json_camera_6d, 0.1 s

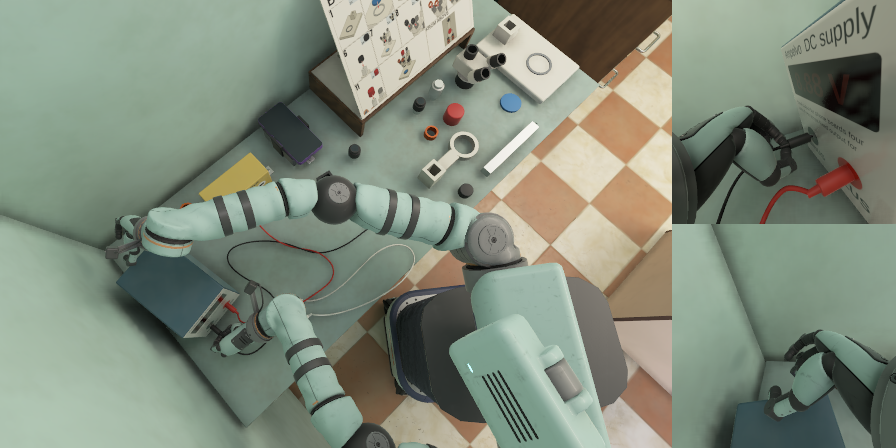R -425 52 765, -55 64 53, -46 -77 45, 25, tips 12 15 93, 15 68 94, 5 35 64. L -259 253 865, -56 10 82, 56 -69 46, 0, tips 14 -33 90, 16 -41 91, 6 -38 53. Base. Camera 940, 1 -26 -96
{"right": {"position": [-0.425, 0.052, 0.765], "rotation": [-0.696, -0.001, -0.719, -0.461, -0.766, 0.448], "gripper": 0.025, "thumb": [0.012, 0.015, 0.093], "index": [0.015, 0.068, 0.094], "middle": [0.005, 0.035, 0.064]}, "left": {"position": [-0.259, 0.253, 0.865], "rotation": [-0.611, -0.720, -0.329, 0.561, -0.687, 0.463], "gripper": 0.000, "thumb": [0.014, -0.033, 0.090], "index": [0.016, -0.041, 0.091], "middle": [0.006, -0.038, 0.053]}, "base": [0.000, 0.000, 0.000]}

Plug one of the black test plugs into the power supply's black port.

{"right": {"position": [-0.425, 0.051, 0.765], "rotation": [-0.695, -0.002, -0.719, -0.461, -0.766, 0.448], "gripper": 0.014, "thumb": [0.012, 0.025, 0.093], "index": [0.017, 0.065, 0.096], "middle": [0.005, 0.036, 0.069]}, "left": {"position": [-0.259, 0.251, 0.864], "rotation": [-0.609, -0.723, -0.327, 0.562, -0.684, 0.465], "gripper": 0.001, "thumb": [0.016, -0.039, 0.086], "index": [0.018, -0.034, 0.086], "middle": [0.006, -0.037, 0.053]}, "base": [0.000, 0.000, 0.000]}
